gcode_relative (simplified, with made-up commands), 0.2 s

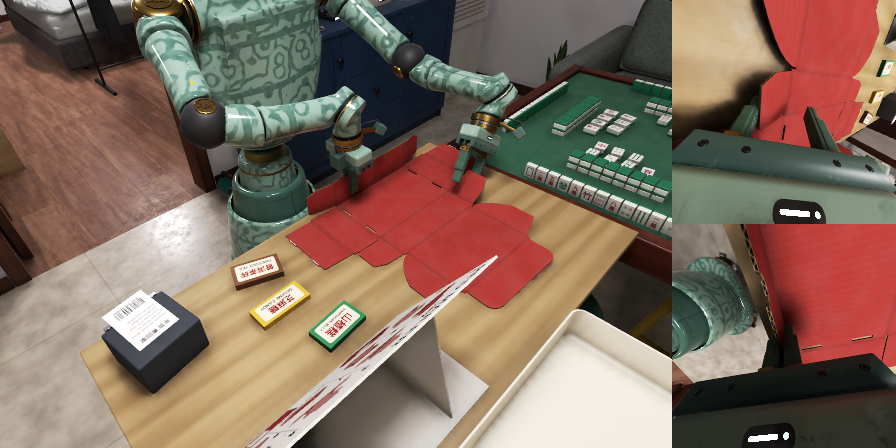R 447 -38 815, 1 6 -100, 100 -5 0, 3. L 634 158 826, 13 -57 -81, -14 -82 56, 59. Base. Camera 1080 -636 1442, -58 49 -65, 68 73 -5

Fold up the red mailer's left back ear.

T1 G91 G1 X0.0 Y1.5 Z-2.7 A-2.2 B0.1 C0.0 S0.1
T2 G91 G1 X-0.5 Y-11.6 Z14.3 A4.0 B-0.4 C0.8 S58.9
